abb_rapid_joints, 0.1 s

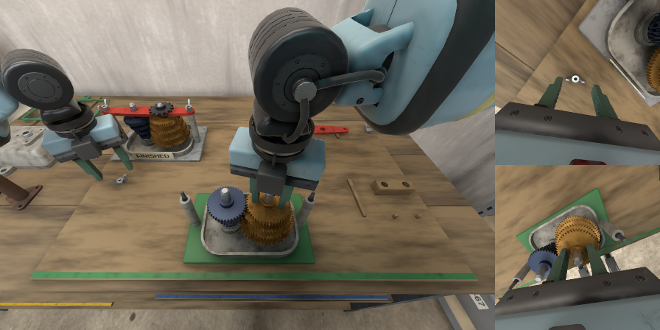R joints 144 21 -93 116 -70 85 -72, 386 -37 124, 0 0 -100, -25 -97 0, 34. L joints 131 59 -93 107 95 -92 78, 500 312 61, 0 0 -100, 49 -87 0, 54. Torso joints 318. Base. Head 0 49. Camera 220 0 396, 66 0 -75, 0 -100 0
T_ROB_R: MoveAbsJ [144.2,21.3,-93.2,116.4,-69.9,85.4,-71.7], vmax, fine, tool0;
T_ROB_R: g_MoveTo 34.0;
T_ROB_L: MoveAbsJ [130.5,58.9,-93.1,107.3,94.9,-92.3,77.8], vmax, fine, tool0;
T_ROB_L: g_MoveTo 54.0;
Set_torso [318.2];
Set_base [0.0,0.0,0.0];
Set_head [-0.1,48.7];

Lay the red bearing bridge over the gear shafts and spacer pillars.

T_ROB_R: MoveAbsJ [145.1,21.5,-92.3,115.3,-68.5,86.5,-71.6], vmax, fine, tool0;
